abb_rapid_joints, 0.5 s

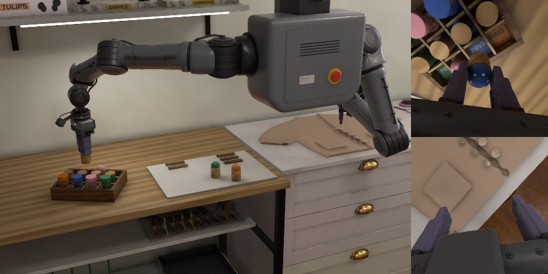R joints -23 12 14 135 62 -90 -28, 307 -470 149, 36 -31 -88, -64 -77 0, 94. L joints 93 60 -121 57 -66 16 16, 492 610 140, 0 0 -100, 96 27 0, 35. Torso joints 488. Camera -1267 833 812, 87 -35 -35, -38 -92 -2
T_ROB_R: MoveAbsJ [-23.5,11.6,14.2,134.9,62.3,-90.2,-27.7], vmax, fine, tool0;
T_ROB_R: g_MoveTo 94.0;
T_ROB_L: MoveAbsJ [93.0,60.3,-120.9,57.5,-66.2,16.0,15.7], vmax, fine, tool0;
T_ROB_L: g_MoveTo 34.7;
Set_torso [487.6];

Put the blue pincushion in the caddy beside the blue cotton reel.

T_ROB_R: MoveAbsJ [-23.5,11.5,14.3,134.9,62.3,-90.2,-27.8], vmax, fine, tool0;
T_ROB_L: MoveAbsJ [86.2,57.7,-120.1,53.4,-60.9,17.4,16.4], vmax, fine, tool0;
T_ROB_L: g_MoveTo 30.8;
